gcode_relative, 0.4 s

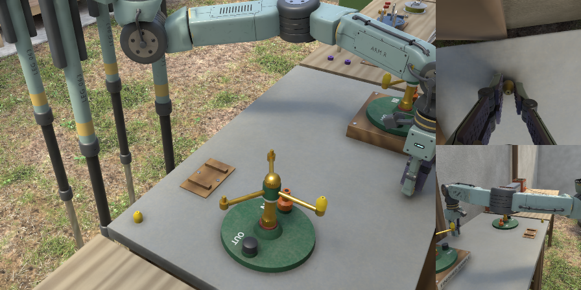R 866 131 32, 0 0 -100, -1 -100 0, 16. Base. Camera 993 -635 612, -53 62 -58, 76 65 0

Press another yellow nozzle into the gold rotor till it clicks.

G91 G1 X-36.1 Y-34.8 Z52.0 A0.1 B0.1 C-1.8 S0.0
